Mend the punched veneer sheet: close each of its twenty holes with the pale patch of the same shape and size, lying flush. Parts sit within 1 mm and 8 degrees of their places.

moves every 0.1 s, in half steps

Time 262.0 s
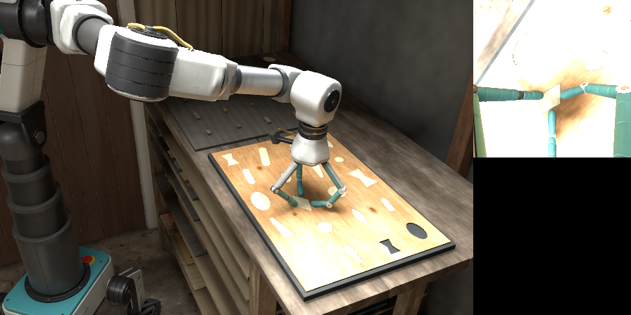C534 R540676466497600498583503556036t500475667i522511667m479512667e465570427

hold
R497496503
hold
R497494503
Ri501501500m499501500
R497496500t500499500
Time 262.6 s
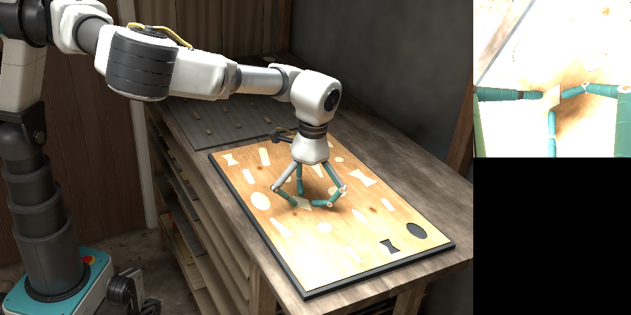C534 R540676466497600498583503556040t500474667i523513667m477513667e465570427

hold
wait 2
R499486502
R499472504t500500501e502502501
R501456520500498500500e509500505
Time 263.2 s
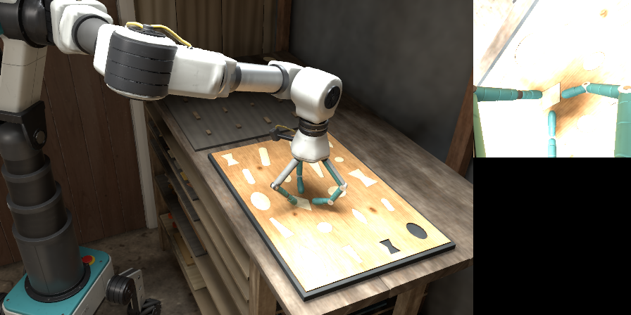C534 R540673466497600498583503556040t500474667i523513667m477513667e464569427

R505448544500492500500
R512450587500482500500
R516460628500474500500e567504548
R520474657500470500500e586510566
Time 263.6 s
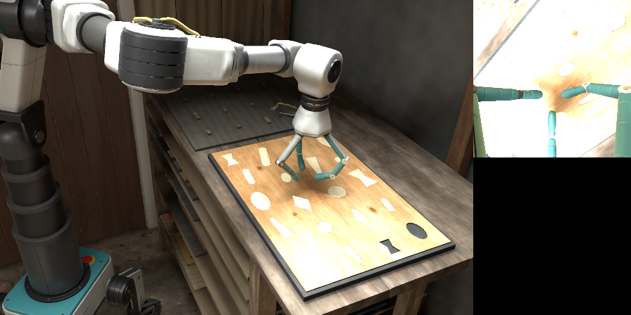C534 R542666482497600498576503565040t500474668i523513667m477513667e469568430

R522484667500468500500e595516580
R522492667500466500500e596520588
R522494667500466500500e593526594
R524496668501466498500
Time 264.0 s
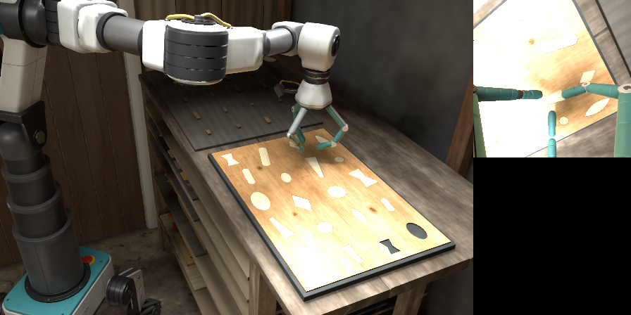C534 R547665510498600497562504578040t500474668i523513667m477513667e484571444

R522496667501466498500
R522496667501466498500
R522496667500466500500
R521496666500468500500
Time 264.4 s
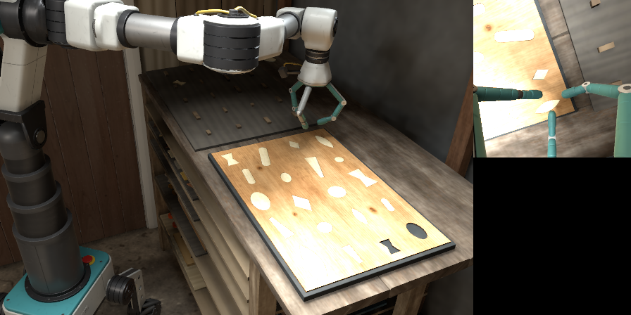C534 R551664539498600497545504589040t500474668i523513667m477513667e498575463

R521496666501468498500
R521496666501466498500
R521496666501466498500
R521496666501466498500
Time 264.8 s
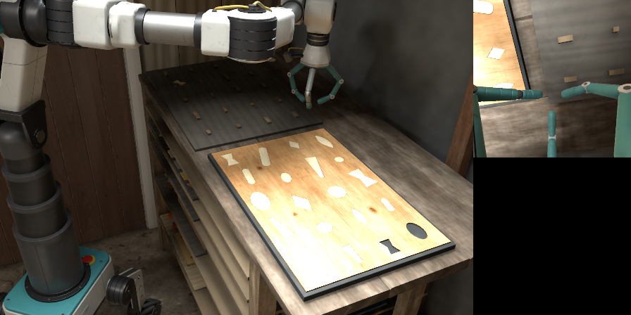C534 R556664568498600497526504596040t500474668i523513667m477513667e507580488

R519496662501468498500e518526669
R518496645500474497500
R516496622500484497500
R511496591500490497500
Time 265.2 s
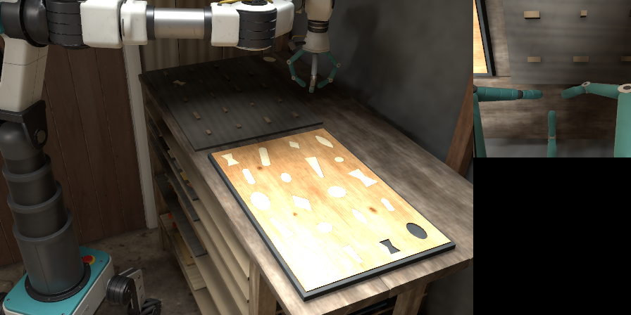C534 R559664593498600496512504599040t500474668i523513667m477513667e509583515

R506498563
R503498539
R500498524
R499498510
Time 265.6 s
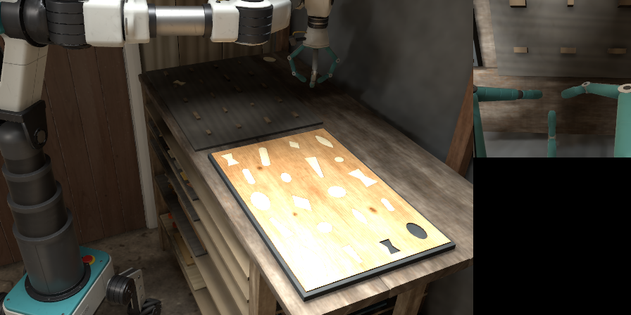C534 R561665600499600496511504599040t500474668i523513667m477513667e508584526

hold
hold
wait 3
R495496496
R495496493
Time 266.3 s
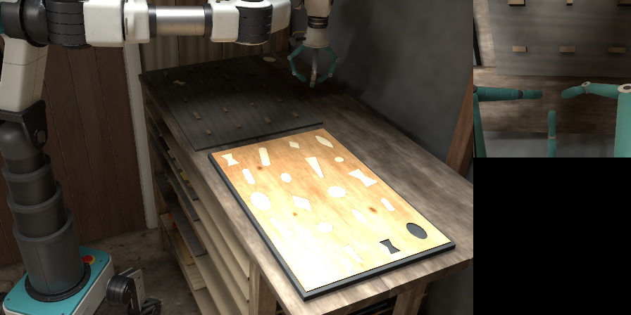C534 R561665600499600497511504599040t500474668i523513667m477513667e508585526

hold
hold
hold
B500499500
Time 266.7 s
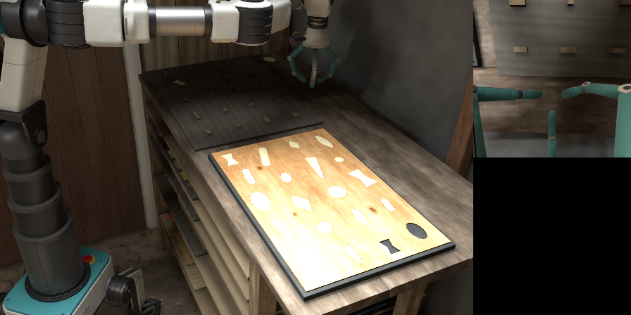C534 R561665600499600497511504599040t500474668i523513667m477513667e508585526

B504497508
B512494523
B521490540
B529486554
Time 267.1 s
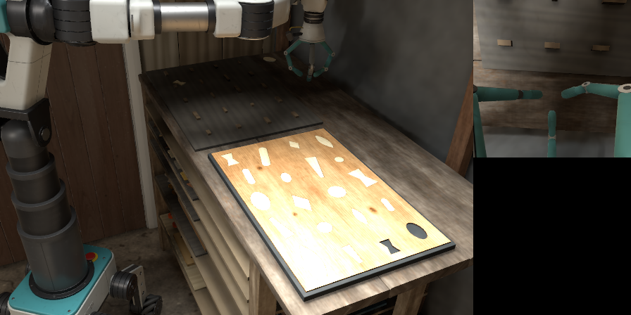C534 R558664615500600497505503600040t500474668i523513667m477513667e510585538

B535484564
B537484569
B536485567
B532487560
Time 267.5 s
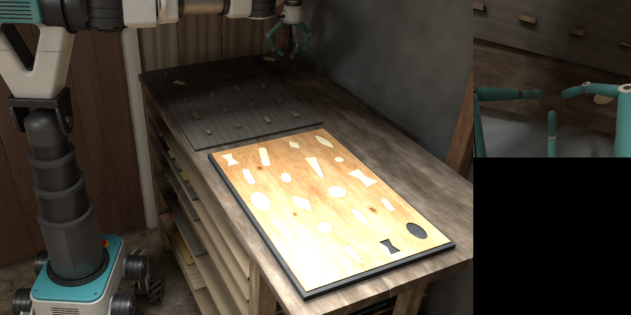C534 R546665663500600496486504599040t500474668i523513667m477513667e513585578

B525490547
B516493531
B507497514
hold
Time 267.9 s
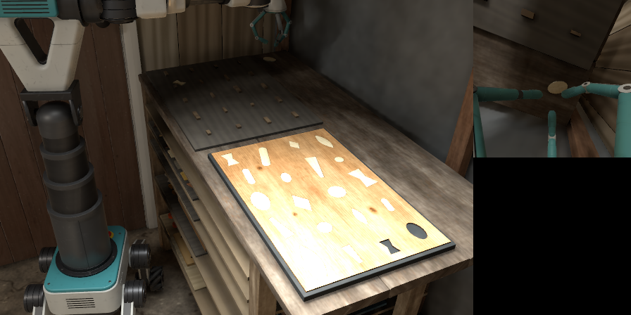C534 R535665686501600496476504597040t500474668i523513667m477513667e511584598

hold
hold
hold
hold
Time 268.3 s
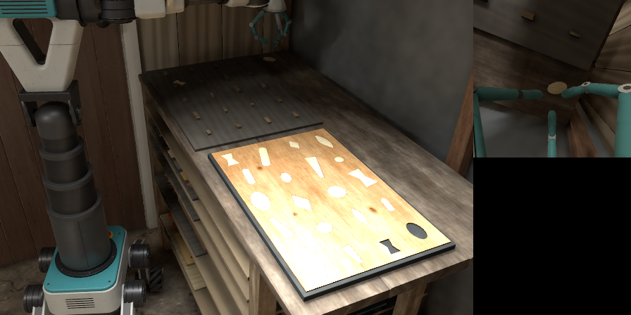C534 R535665686501600496476504597040t500474668i523513667m477513667e511584598

hold
hold
hold
R497488497t500497500i502502501m498501501
R497482497
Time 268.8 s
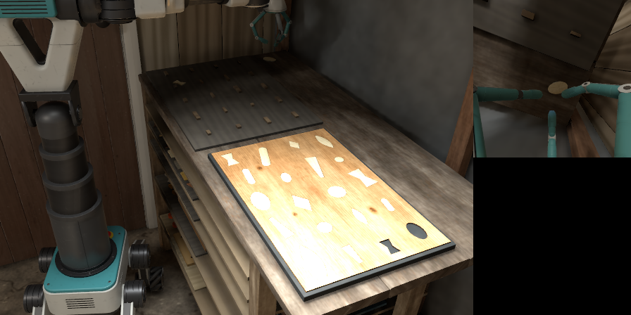C534 R535665686501600496477504597041t500473668i524513667m477513667e511585598

R494478498500492500500i501501500
R491486498500484500500m499501500
R490510499500478500500
R489536501501476498500
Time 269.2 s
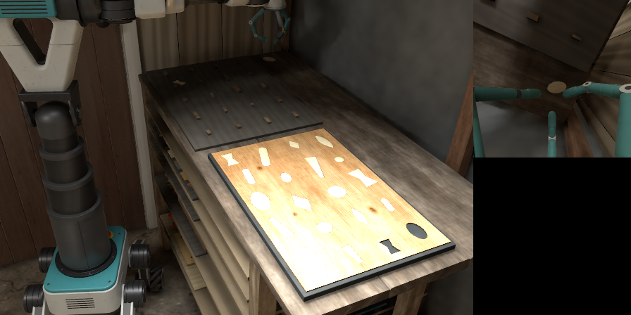C534 R535663686501600497470503595045t500471668i525514667m475515668e511584598

R487552500501476498500
R486554501500476500500
R490544499500484500500
R493536499
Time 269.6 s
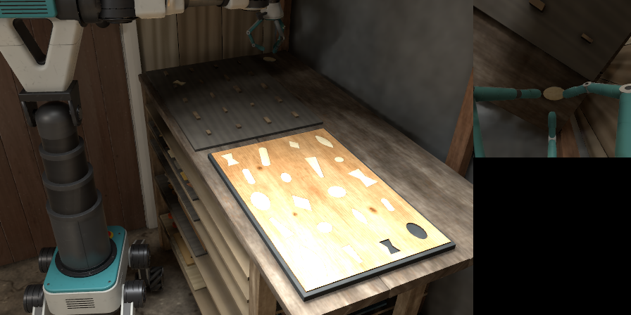C534 R533672687501600497457504590045t500471668i525514667m475515668e510587599

R497526497
R498516496
R498506496
hold
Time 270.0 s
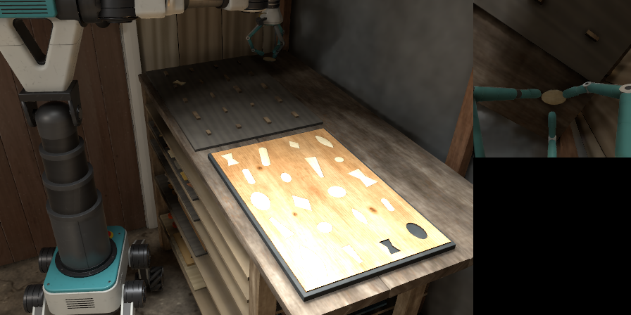C534 R533676687501600497456504590045t500471668i525514667m475515668e510589599

hold
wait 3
R496496499
hold
hold
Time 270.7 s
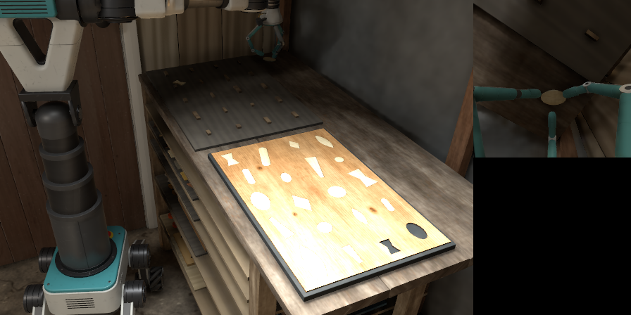C534 R533676687501600497456504590045t500471668i525514667m475515668e510589599

hold
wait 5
R494506498500498500500
R493514499
R493522499
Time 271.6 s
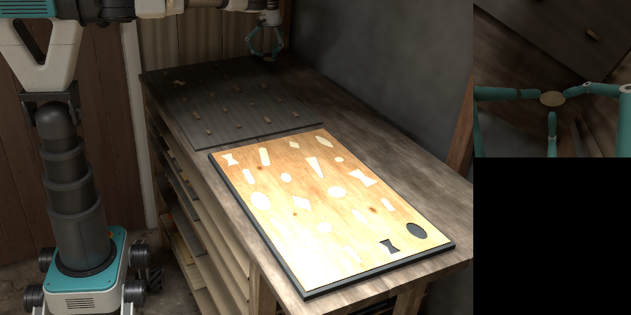C534 R532678687501600497456504590045t500471668i525514667m475515668e510589599

R496520499501498498500
R497516497
R498508496
R498504496500500500500
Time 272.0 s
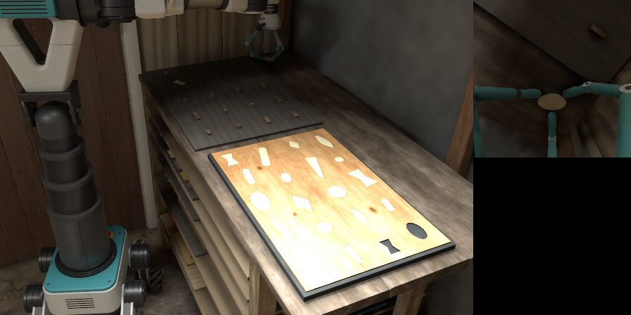C534 R532681687502600497455503589045t500471668i525514667m475515667e509590600

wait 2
Ri501501501
hold
Rt500503500i498499501m502498501
Rt500505500i496498501m504497501
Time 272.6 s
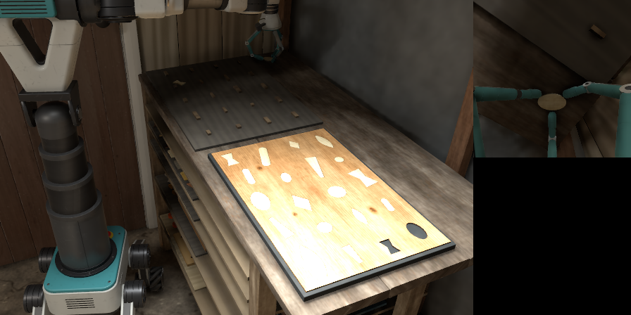C534 R532681687502600497455503589042t500473668i524514667m476514667e509591600

Rt500505500m504497500
Rt500505500i496498500m504498500
Rt500505500i496497500m504498500
Rt500501500i499499500m501500500
Rt500502498i496498498m504498498
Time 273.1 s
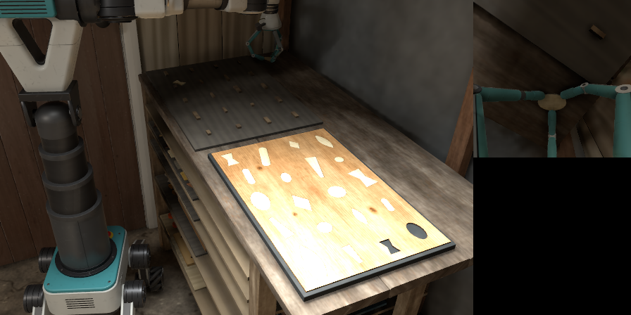C534 R532681687502600497455503589034t500478667i521512667m479512667e509591600

Rt500503497i495497497m505497497
hold
Rt500503499i494497498m506497498
hold
Ri495499498
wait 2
R497488497t500502500m505497499
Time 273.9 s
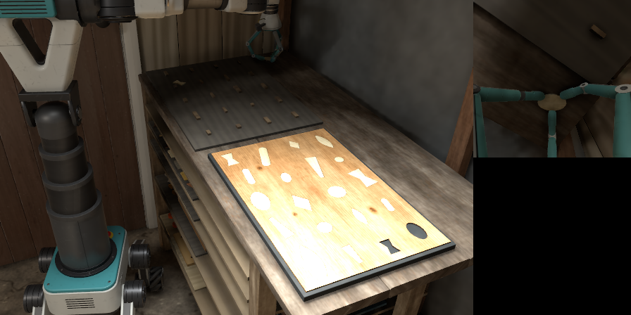C534 R532681687502600497455504589033t500478666i520511667m479512667e509591600

R498474496
R502452489500502500500
R508434475500504500500m506497497
R527426439500512500500t500503499e533468447
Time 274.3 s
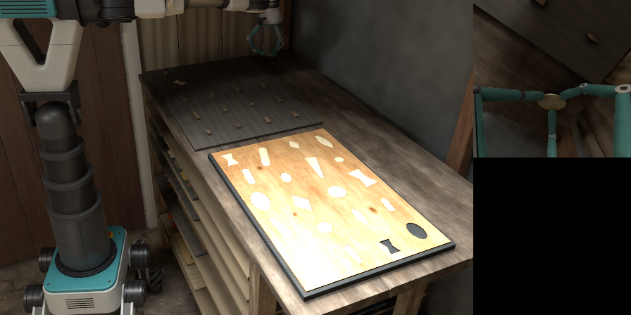C534 R533674685502600497456504590033t500478667i520511666m479512667e511589598

R547430403500520500500
R564448371500528500500t500502499
R571466357500530500500i495500499
R573482354499530502500
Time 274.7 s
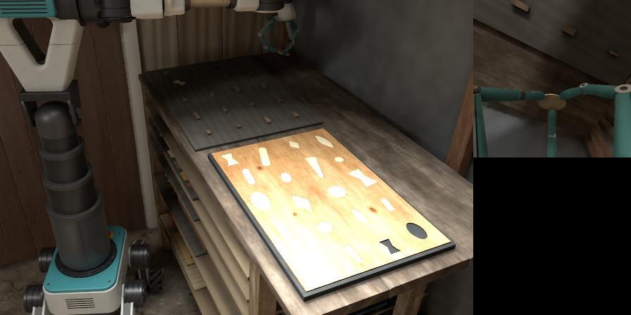C534 R544666664502600497471503596033t500478667i519511666m479512667e519583579

R573488354499530502500m505497497
R573492354500532503500i496500499
R574494353500532500500
R574494353500532500500e508482393
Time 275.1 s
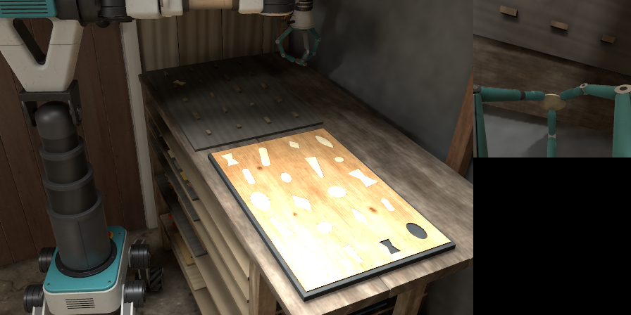C534 R557665639501600497489503599033t500479667i519512667m479512667e524578557

R573494354499530502500
R573496354499530502500
R573496354499530502500
R574496353498530499500
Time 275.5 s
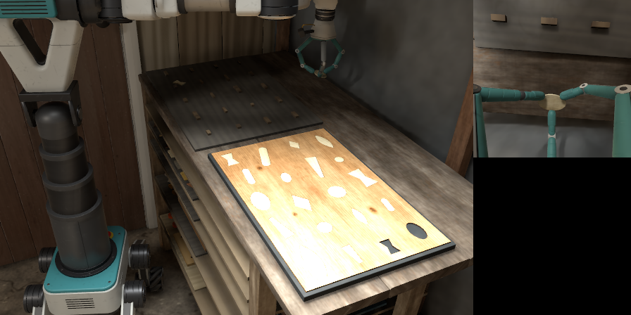C534 R570665614500600497507503600033t500479667i519512667m479512667e523575539

R572496356500530500500e488490429
R563498369500524500500
R553498390500518500500
R539498418498510499500
